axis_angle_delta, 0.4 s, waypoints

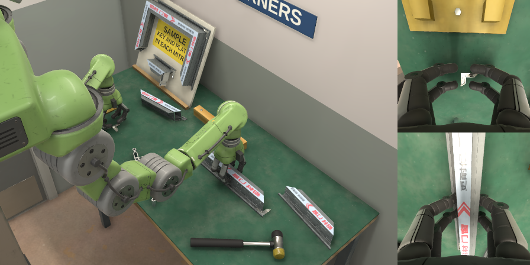R 579 -106 24, 0 0 -100, 100 2 0, 14, tips 19 -14 146, 18 16 146, -18 16 146, -18 -15 146. L 426 359 13, 0 0 -100, 100 1 0, 20, tips 18 18 130, 18 -18 130, -18 -18 131, -18 18 131. Base. Camera -118 -808 1119, 47 57 -68, 77 -63 0

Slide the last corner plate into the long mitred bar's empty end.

right position: -0.1 0.0 -0.2; gripper: 0.1; thumb: 0.0 2.6 -1.3; index: 0.0 -3.7 -2.2; middle: 0.0 -3.6 -2.1; ring: 0.0 3.6 -2.1
left position: 0.0 -0.1 -1.3; rotation: 0.48 -0.81 -0.33 0.2; thumb: 0.0 0.0 0.1; index: 0.0 -0.1 0.0; middle: 0.0 0.1 0.0; ring: 0.0 0.0 0.0
base: 0.0 0.0 0.0
